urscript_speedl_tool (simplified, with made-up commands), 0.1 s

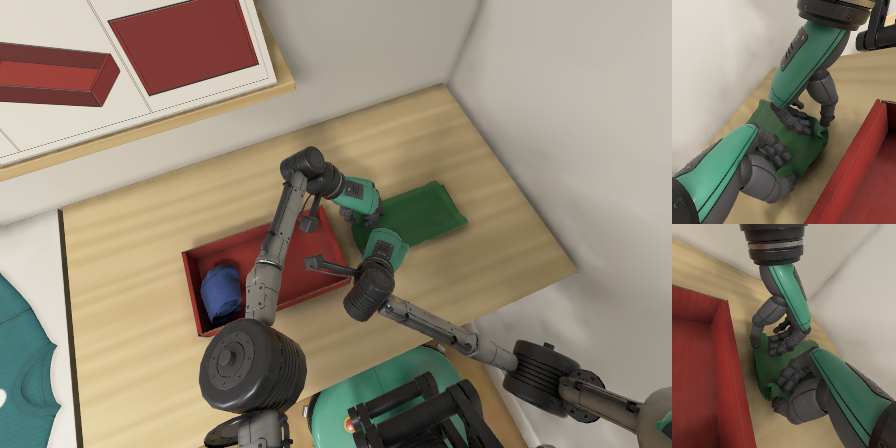R 88 658 201, 7 99 10, 38 -12 92, 16, tips 15 32 125, 21 63 126, 4 63 126, -12 64 121, -28 62 109. L 57 657 278, 6 100 -1, -100 6 7, 18, tips 15 -30 124, 21 -64 126, 4 -63 125, -13 -61 122, -28 -62 110. Base. Camera 676, 0 93 38, 100 0 0

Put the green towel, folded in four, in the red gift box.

right: speedl(in_tool([0.002, 0.008, -0.001, 0.00, 0.00, 0.00]), a=5)
right: rq_move(243)
right: set_thumb([0.001, 0.019, 0.001])
right: set_index([0.000, -0.020, -0.003])
right: set_middle([0.000, -0.016, 0.001])
right: set_ring([0.000, -0.012, 0.000])
right: set_little([0.000, -0.016, 0.000])
left: speedl(in_tool([0.000, -0.005, 0.000, 0.00, 0.00, 0.00]), a=5)
left: rq_move(255)
left: set_thumb([0.001, -0.011, 0.001])
left: set_index([0.001, 0.013, 0.001])
left: set_middle([0.000, 0.012, 0.001])
left: set_ring([0.000, 0.015, 0.001])
left: set_little([0.000, 0.020, 0.000])
set_base([0.000, 0.000, 0.00])
